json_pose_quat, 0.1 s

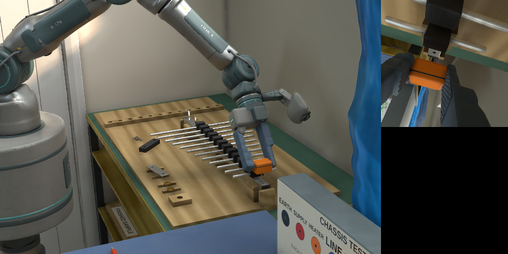R 646 -393 103, 8 -64 -77, 99 13 0, 42. Base. Camera 177 -1747 707, 19 92 -33, 97 -22 -5
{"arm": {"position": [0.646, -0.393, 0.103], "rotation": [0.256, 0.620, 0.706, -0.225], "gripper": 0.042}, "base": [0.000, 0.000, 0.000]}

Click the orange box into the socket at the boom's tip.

{"arm": {"position": [0.646, -0.392, 0.102], "rotation": [0.256, 0.620, 0.707, -0.224], "gripper": 0.030}}
